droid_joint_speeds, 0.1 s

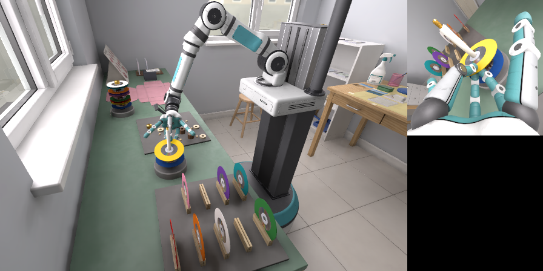R joints 11 52 106 86 70 25, 604 133 117, 25 90 -34, -13 -32 -94, 0, tips 0 -4 146, 97 -31 142, 6 7 148, -6 8 148, -97 -32 142. Torso joints 650. Base. Camera 719 864 606, -29 -79 -54, -94 33 2

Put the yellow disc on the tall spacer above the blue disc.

[-0.01, 0.10, -0.05, 0.03, -0.01, -0.06, 1.00, 0.000, 0.000, 0.000, 0.000, 0.000, 0.000, 0.000, 0.000, 0.000, 0.000, 0.000, 0.000, 0.000, 0.000, 0.000, 0.000, 0.000, 0.000, 0.00]
